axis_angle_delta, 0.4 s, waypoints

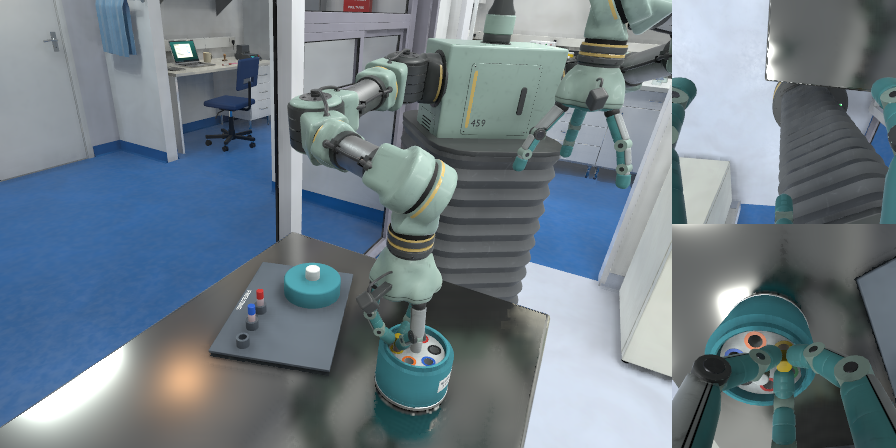R 591 -332 92, -3 3 -100, -97 -24 3, 8, tips 0 -11 146, 10 6 146, -12 7 146. L 451 -43 308, 0 0 -100, 0 -100 0, 142, tips 0 82 147, 71 -41 147, -71 -41 147. Base. Camera 1069 -500 517, -88 13 -45, 12 99 5

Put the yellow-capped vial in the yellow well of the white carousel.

right position: 0.0 0.0 0.0; gripper: 1.8; thumb: 0.0 -0.6 0.0; index: 0.4 0.2 0.0; middle: -0.4 0.2 0.0
left position: 0.0 0.0 0.0; rotation: -0.53 0.85 0.00 0.1
base: 0.0 0.0 0.0
